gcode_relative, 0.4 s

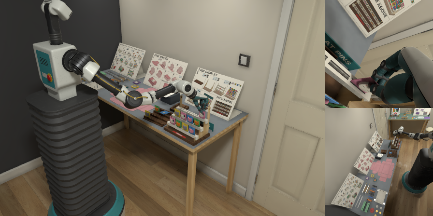R 552 -611 983, 3 -35 -93, 100 -7 6, 0, tips 16 40 124, 24 52 125, 7 52 125, -10 43 56, -22 42 51. Base. Camera -744 -1406 1798, 67 58 -47, 66 -76 0

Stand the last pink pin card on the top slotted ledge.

G91 G1 X0.0 Y-0.1 Z0.9 A0.0 B0.0 C0.0 S6.9
M100 (thumb) -1.2 -13.9 2.3
M100 (index) 1.3 9.0 1.0
M100 (middle) 1.1 10.0 1.3
